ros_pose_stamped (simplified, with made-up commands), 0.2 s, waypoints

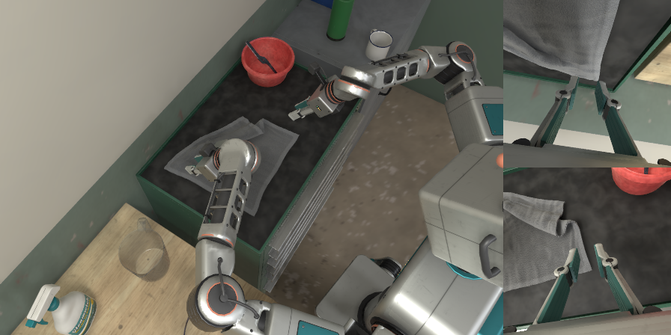R 638 -169 116, 53 8 -85, 15 -99 -1, 27. L 744 166 94, 62 8 -78, -13 99 0, 30. Camera 241 485 1126, 32 -36 -88, -74 -67 0
right_pose: {position: {x: 0.6384, y: -0.1688, z: 0.1158}, orientation: {x: -0.958, y: -0.072, z: -0.277, w: 0.024}}
right_gripper: {position: 0.0275}
left_pose: {position: {x: 0.7444, y: 0.1662, z: 0.0936}, orientation: {x: -0.060, y: 0.941, z: 0.021, w: 0.332}}
left_gripper: {position: 0.0303}

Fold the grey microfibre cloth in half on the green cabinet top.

right_pose: {position: {x: 0.6351, y: -0.1650, z: 0.1058}, orientation: {x: -0.951, y: -0.080, z: -0.298, w: 0.026}}
right_gripper: {position: 0.0266}
left_pose: {position: {x: 0.6731, y: 0.1555, z: 0.0936}, orientation: {x: -0.071, y: 0.939, z: 0.025, w: 0.335}}
left_gripper: {position: 0.0273}
